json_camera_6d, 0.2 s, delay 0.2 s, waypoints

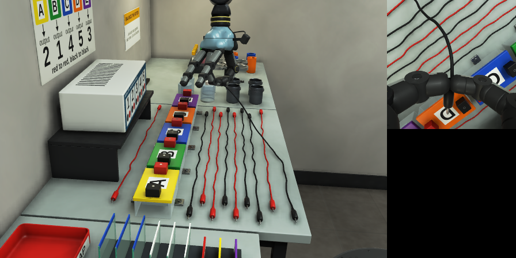R 82 -135 1234, 1 98 18, -70 13 -70, 0, tips 0 -14 157, 30 126 156, 0 8 158, -30 127 155. Base. Camera 550, 2 -92 -39
{"arm": {"position": [0.082, -0.135, 1.234], "rotation": [0.717, 0.119, -0.687, -0.697, 0.131, -0.705], "gripper": 0.000, "thumb": [0.000, -0.014, 0.157], "index": [0.030, 0.126, 0.156], "middle": [0.000, 0.008, 0.158], "ring": [-0.030, 0.127, 0.155]}, "base": [0.000, 0.000, 0.000]}

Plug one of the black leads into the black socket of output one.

{"arm": {"position": [0.002, -0.114, 1.156], "rotation": [0.897, 0.054, -0.439, -0.433, -0.096, -0.896], "gripper": 0.000, "thumb": [0.000, -0.001, 0.149], "index": [0.030, 0.125, 0.156], "middle": [0.000, -0.011, 0.146], "ring": [-0.030, 0.126, 0.155]}, "base": [0.000, 0.000, 0.000]}
